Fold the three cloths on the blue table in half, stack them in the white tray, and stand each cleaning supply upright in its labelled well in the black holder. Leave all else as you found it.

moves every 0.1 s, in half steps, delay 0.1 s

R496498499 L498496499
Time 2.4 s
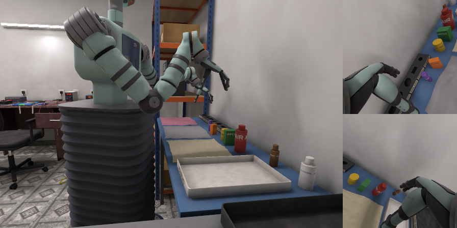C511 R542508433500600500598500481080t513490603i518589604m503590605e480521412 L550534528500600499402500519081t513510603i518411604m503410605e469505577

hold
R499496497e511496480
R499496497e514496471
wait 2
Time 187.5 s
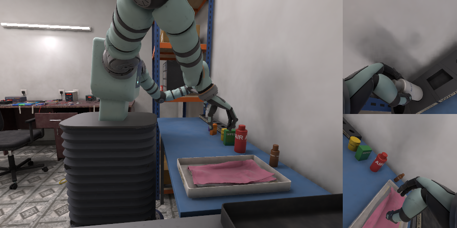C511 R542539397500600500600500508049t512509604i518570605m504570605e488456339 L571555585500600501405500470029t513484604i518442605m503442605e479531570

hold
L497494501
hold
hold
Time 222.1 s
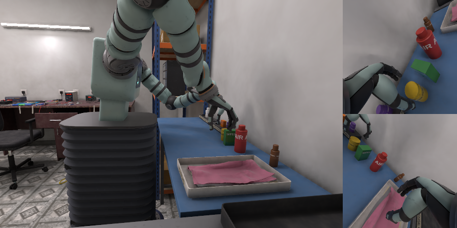C511 R542540397500600500600500508049t512509604i518570605m504570605e488456339 L570555471500600501404500529061t512497605i518424606m503424605e500536529

L499506497
hold
L497496501
hold
hold
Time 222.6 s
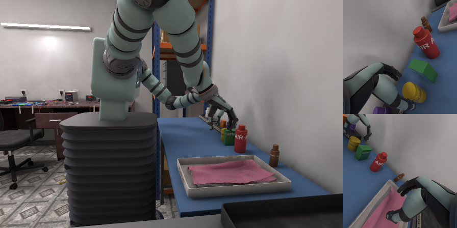C511 R542540397500600500600500508049t512509604i518570605m504570605e488456339 L570557470500600501405500530062t512498605i518424606m503424605e500536529

L499506502
L499516502
L499528502
L497534501
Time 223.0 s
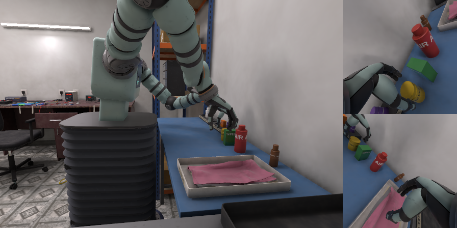C511 R542540397500600500600500508049t512509604i518570605m504570605e488456339 L570560470500600501405500530062t512498605i518424606m503424605e499537529

L497530501
L497524501
hold
L497500501
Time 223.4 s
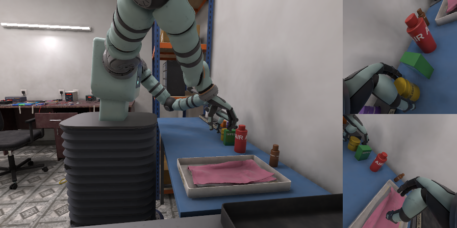C511 R542540397500600500600500508049t512509604i518570605m504570605e488456339 L570566470500600501405500530062t512498605i518424606m503424605e498538529

hold
Lt501496500i500504500m500505500
hold
Li500504500m500505500
Lt500496500i500504500m500505500
